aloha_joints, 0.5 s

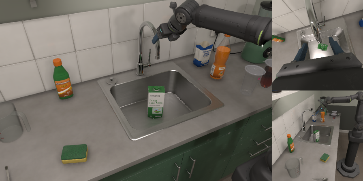R joints 71 15 76 -17 50 25, 180 -604 322, 0 -67 -74, -100 0 0, 75. Camera 676 162 732, -34 -71 -62, -90 43 0
[1.233, 0.267, 1.318, -0.294, 0.869, 0.445, 0.68]

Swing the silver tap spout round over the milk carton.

[1.202, 0.171, 1.311, -0.294, 0.980, 0.444, 0.68]
